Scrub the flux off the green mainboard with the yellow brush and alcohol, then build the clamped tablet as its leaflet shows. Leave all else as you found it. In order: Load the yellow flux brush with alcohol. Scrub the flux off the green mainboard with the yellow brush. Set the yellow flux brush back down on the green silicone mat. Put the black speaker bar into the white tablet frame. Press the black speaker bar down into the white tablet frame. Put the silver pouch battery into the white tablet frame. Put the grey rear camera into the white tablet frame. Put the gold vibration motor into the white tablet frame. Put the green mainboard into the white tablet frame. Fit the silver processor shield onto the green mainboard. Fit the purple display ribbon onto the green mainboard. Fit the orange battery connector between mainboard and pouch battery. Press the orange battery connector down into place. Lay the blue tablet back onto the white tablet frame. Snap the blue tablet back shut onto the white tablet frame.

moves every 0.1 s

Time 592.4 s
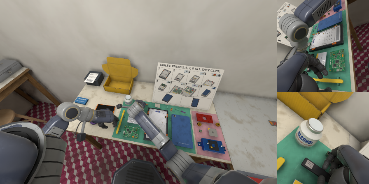C551 R501671346500600500518500598007t518530607i518561608m506543572r490540564l479539557e546628259 L464642306500600500406500466026t515474624i524432626m507433625r490460566l479461560e400608235

R501497499t500505497m500500497r500500497l501500497
R501492499m500500497l500500498
R501487498m500500497r500500497l500500498
R502483496
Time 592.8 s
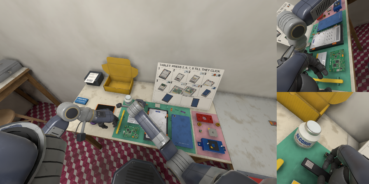C551 R501667345500600500518500598006t518531607i518561608m506543568r490540560l479540554e546628259 L464642305500600500406500466026t515474624i524432626m507433625r490460566l479461560e400608235

R507484489m500500497r500501497l500501498
R514490478
R520496468m500500497l500501498
R524500461500499500500m500501498r499501498
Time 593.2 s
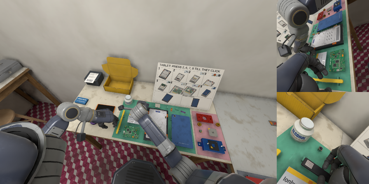C551 R506663337500600500518500598006t518531607i518561608m506543565r490541558l479541552e550630251 L464642305501600500406500466026t515474624i524432626m507433625r490460566l479461560e400608235

R526501458
R527501457
R527502456m500501499r500502499l500501499
R527502456
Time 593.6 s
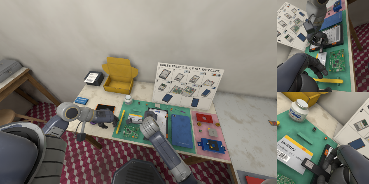C550 R516663321500600500518500598007t518531607i518561608m506544564r490542556l478541551e560633231 L463642306500600500406500466026t515474624i524432626m507433625r490460566l479461560e400608235

R526501459
R524501462
R520501468
R515501477
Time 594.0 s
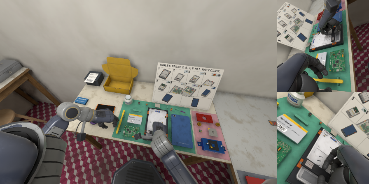C550 R528664302500600500518500598007t518531607i518561608m506545563r490543556l478542551e567629212 L463642306500600500406500466026t515474624i524432626m507433625r490460566l479461560e400608235

R509501487
hold
R500500499
hold
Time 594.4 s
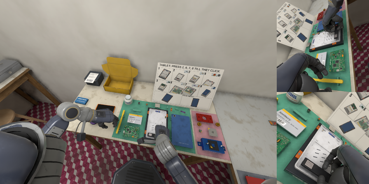C550 R530664299500600500518500598007t518531607i518561608m506545563r490543556l478542551e569627208 L463642306500600500406500466026t515474624i524432626m507433625r490460566l479461560e400608235

hold
hold
R501504499500498500500
R501508499500497500500
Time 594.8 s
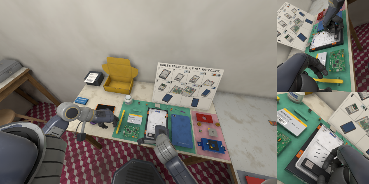C550 R530666299500600500516500599007t518531607i518561608m506545563r490543556l478542551e569627208 L464642306500600500406500466026t515474624i524432626m507433625r490460566l479461560e400608235

R501508499
R501506500
hold
hold
